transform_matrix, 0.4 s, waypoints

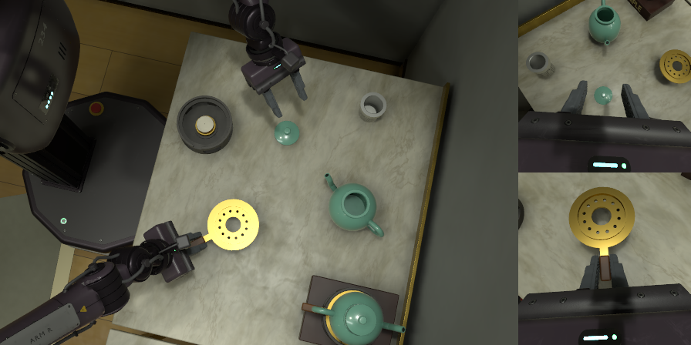R 412 -194 57, 46 39 -80, 64 -76 0, 15. L 538 110 194, 46 -41 -79, -67 -75 0, 52. Base. Camera 559 -279 1393, -4 19 -98, 97 22 1
right matrix: 0.614 0.644 0.456 0.412 0.516 -0.765 0.385 -0.194 0.597 -0.001 -0.802 0.057; gripper: 0.015
left matrix: 0.588 -0.666 0.460 0.538 -0.523 -0.746 -0.412 0.110 0.617 0.001 -0.787 0.194; gripper: 0.052
base: 0.000 0.000 0.000

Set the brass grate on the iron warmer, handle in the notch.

right matrix: 0.296 0.930 0.220 0.381 0.743 -0.368 0.559 -0.087 0.600 -0.002 -0.800 0.095; gripper: 0.008
left matrix: 0.588 -0.665 0.460 0.538 -0.523 -0.746 -0.411 0.110 0.617 0.001 -0.787 0.193
